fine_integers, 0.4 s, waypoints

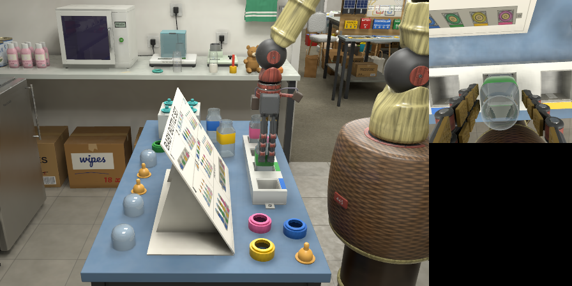R 401 -117 95, 1 0 -100, -35 -94 0, 66. Base. Camera 924 867 578, -32 -86 -39, -94 35 1
40112,-11653,9457,-30902,5520,-92,6619,0,0,0

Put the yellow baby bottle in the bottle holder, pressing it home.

40216,-12755,18489,-31071,4656,-69,8018,8,1,0
